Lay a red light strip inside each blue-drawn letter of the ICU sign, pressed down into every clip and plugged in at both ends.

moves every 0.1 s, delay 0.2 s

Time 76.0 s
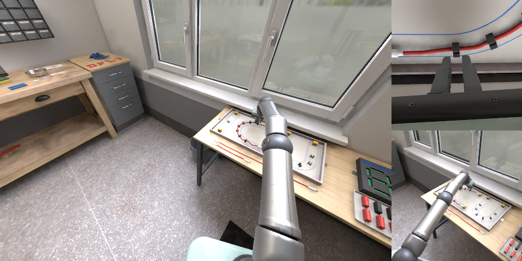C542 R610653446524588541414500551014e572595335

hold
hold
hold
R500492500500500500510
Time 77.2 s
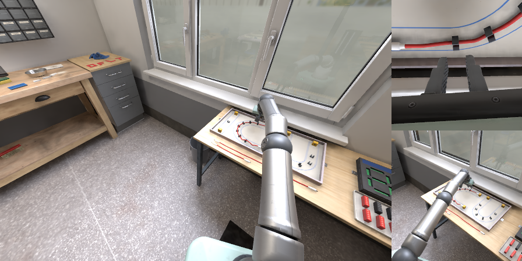C542 R610649446524588541414500551024e571594335

R483499476500526515500
R478496468500534519500
R475499465498539520500
R475498462497543519500
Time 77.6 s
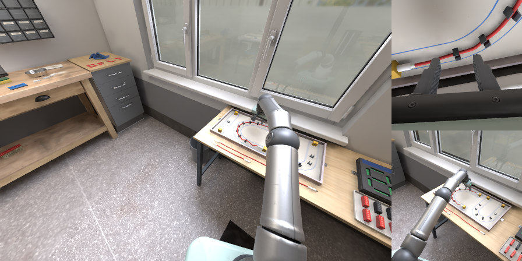C542 R605648439521591535431488572044e571585332

R473498462496544518500
R473498463494544517500
R474498463493544515500
R474498463492544512500
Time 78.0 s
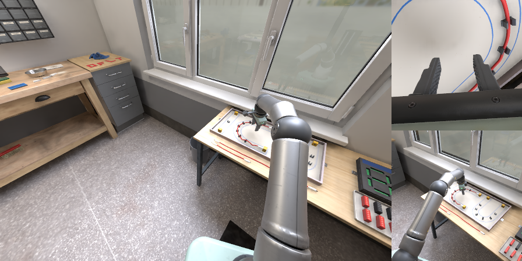C542 R593648423512597521494480598044e568568326

R474498465492543510500
R479499472493535508500
R485499479494525505500
R492499489496513503500
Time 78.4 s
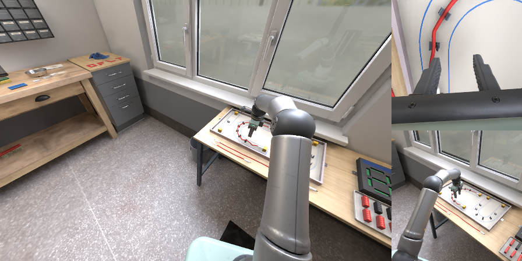C542 R582647407503600505557494582044e562559321

R497500497498504501500
hold
hold
R500510494500506500471
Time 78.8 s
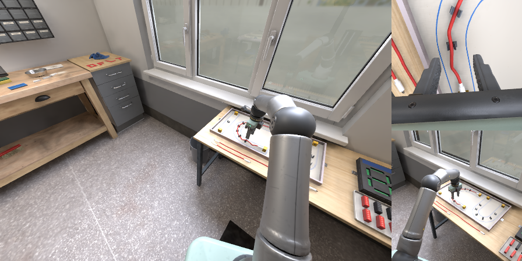C542 R580647403500600500571500570044e560556320

R500520488500512500500
R500523491500509500500
R500520497
R500512500
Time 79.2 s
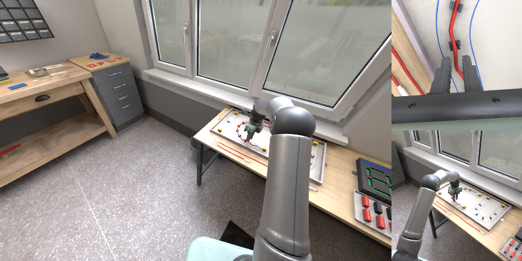C542 R580652400500600500578500562015e559556320

R500503500
R500500500
R500500500500500500491
hold
hold
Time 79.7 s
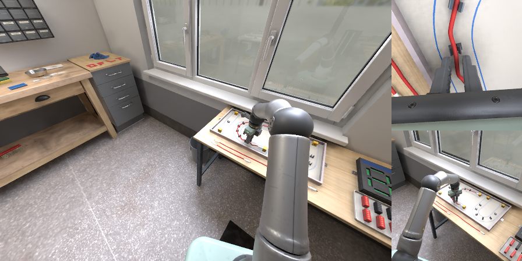C542 R579656400500600500579500562015e560557321

hold
hold
R501502499498499499497
R502503498497498498500
R502504498496497497500
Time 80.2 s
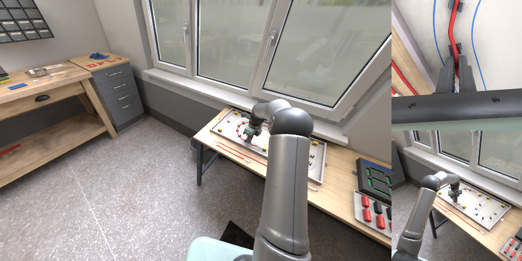C542 R579656400500600500579500562006e560557321

R502503498496498496507
R502504499496500496500
R501504498496502497500
R500503498497505498500
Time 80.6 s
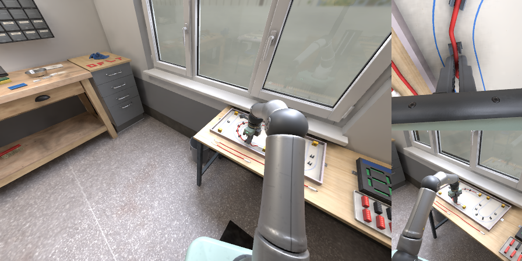C542 R580658399504600495577500564005e558559323

R499501498499509499500
R498501498500511500500
R498501498500511500500
R498501498499510500500
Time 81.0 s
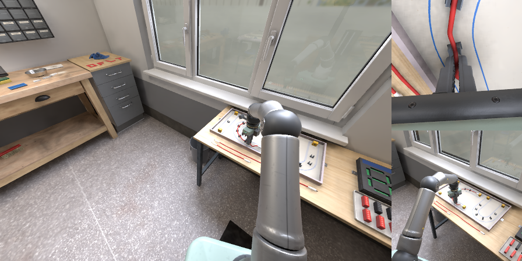C542 R580659398507599491582500558005e556561325

R498501498499509500500
R498501499500506500500
hold
hold
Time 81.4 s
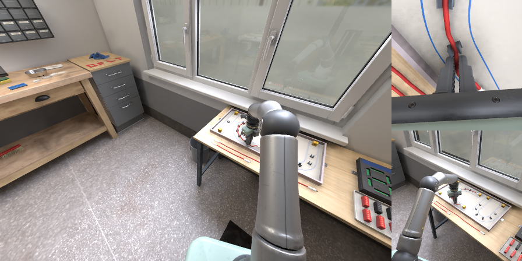C542 R579659398505599489590500544005e555562325

R499500499499499500510
R499500499500499500508
hold
R500500501
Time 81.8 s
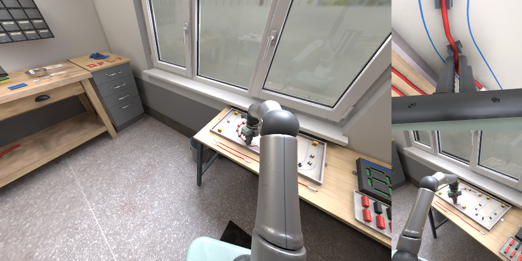C542 R579659397505599489590500543015e555561325

R500498501
R500488500
R500479501500502500527
R498483504501514499500
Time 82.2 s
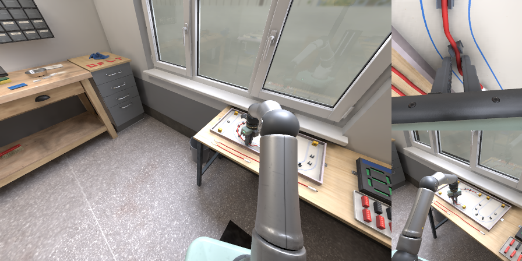C542 R579659397505599489590500543013e555561325

R496493507503527499500
R494498510504536499500
R494498511505543498500
R493498512505545498500
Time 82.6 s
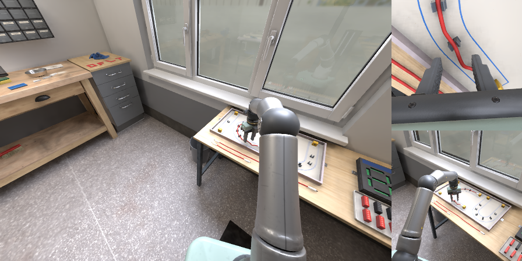C542 R578652399504599491597498523040e554559324

R494497513504545499500
R494497513504544500500
R493498511504543500500
R495498508503535501500
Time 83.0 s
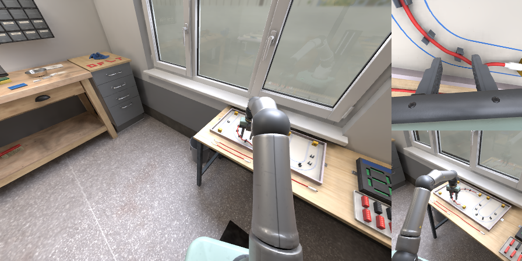C542 R575651405502600496590496457040e549561326

R497499507502525501500
R499499504501513500500
hold
hold
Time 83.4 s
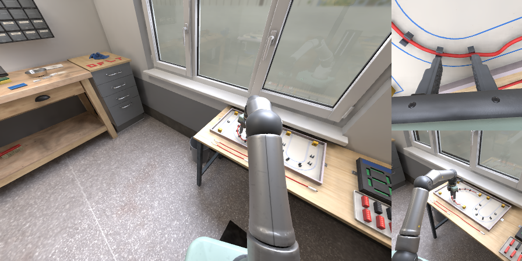C542 R573650409500600500555500417040e546563327

R502503500500501500531
R503506500500502500500
R503505500
R501502500
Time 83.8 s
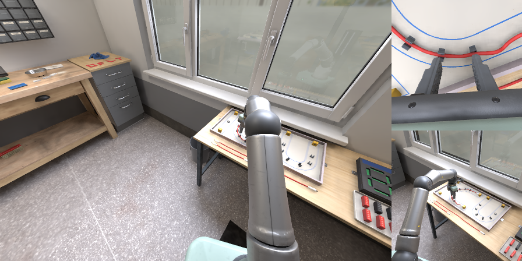C542 R573651409500600500552500414055e546564328

R500506500
R500511500
R500513500
R500512500501501500500
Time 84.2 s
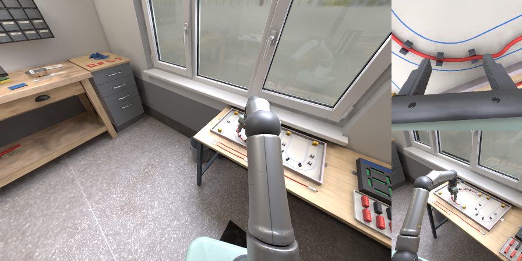C542 R574653409500600500551500414071e546565328

R499508500501502500500
R499503500500503500500
R499501499500504500500
R498501499500504501500
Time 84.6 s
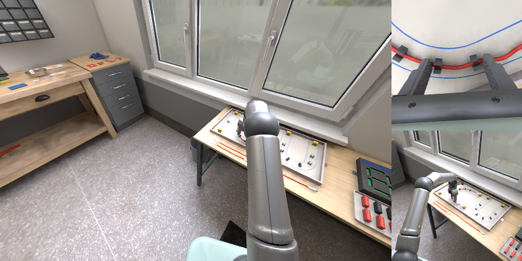C542 R574658409500600501550500413071e546566329

hold
hold
hold
R499492500
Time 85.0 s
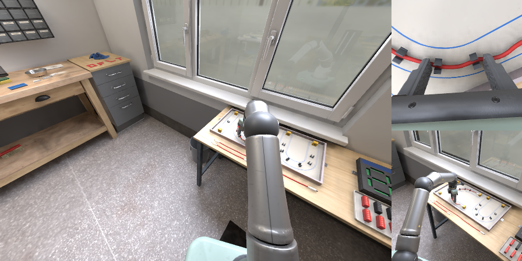C542 R574658409500600501546501411072e546566329

R499484500500499500500
R501482501500497500500
R502485501500495500500
R502492500500496500500
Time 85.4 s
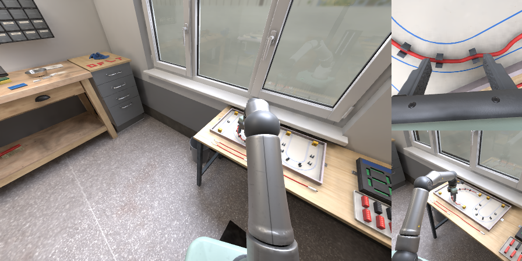C542 R573653409500600501547501412071e545564328

R501497500
hold
hold
R508487490499504499460
R517476479499509499460
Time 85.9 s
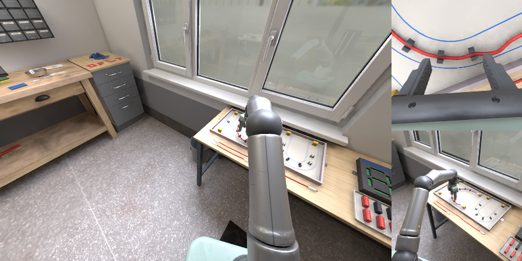C542 R574650409500600501551501414071e546563327

R525480467499514498467e497475481
R531494458498517497500
R533500455499518497500
R534501454499519497500
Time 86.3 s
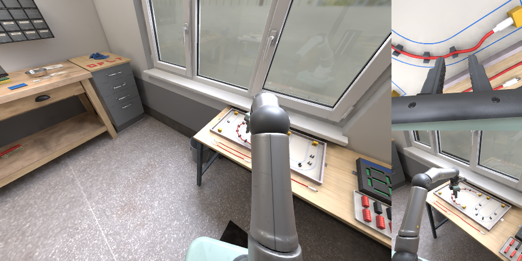C542 R581643400501600499539499408024e546556322

R534502454499519497500
R534502454499519497500
R534502454499519497500
R534502455499519497500
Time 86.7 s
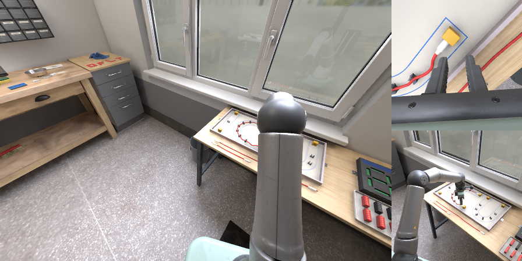C542 R596644380505600497512497401024e547546314

R535502455499519496500
R534502455499519496500
R534502455500519496500
R534502454500519496500
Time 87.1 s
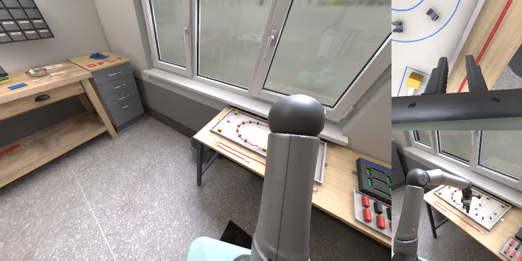C542 R611645360509599494482496402024e549541308

R533503455500518496500
R532503457500517496500
R527506465500512497500
R519510475500506498500
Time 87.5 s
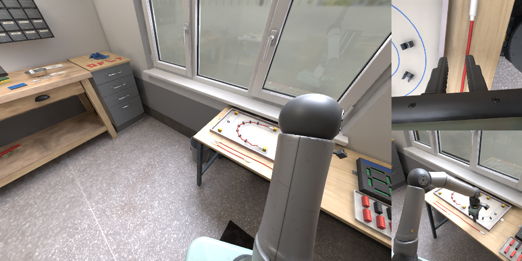C542 R626646339513599491454498411024e553539305

R509507487500502499500
R503502497
R500500500
hold
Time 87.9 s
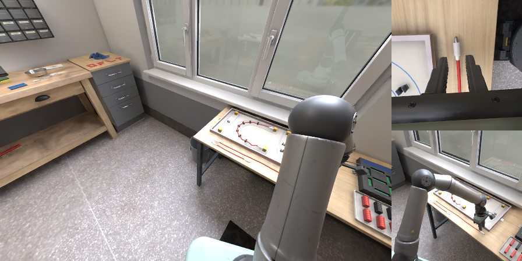C542 R635649328515598490444500417024e558539304

R499501500499500499497
R499506501496500495497
R499510501493500490500
R499510501493500489500
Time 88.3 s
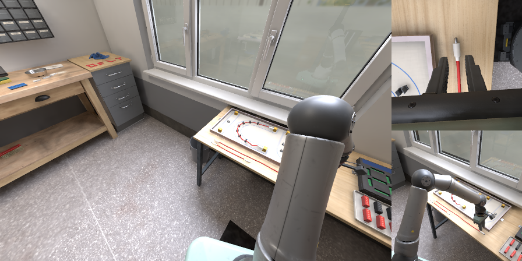C542 R635649328516598489444500417021e557540304

R500509500494500490500
R504517497496500494500
R507523495
R506516496
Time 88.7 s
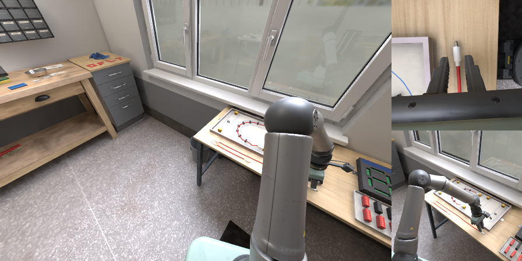C542 R635654328531593480444500417021e550545312

R501505499
hold
R500500500
R500500500500500500479
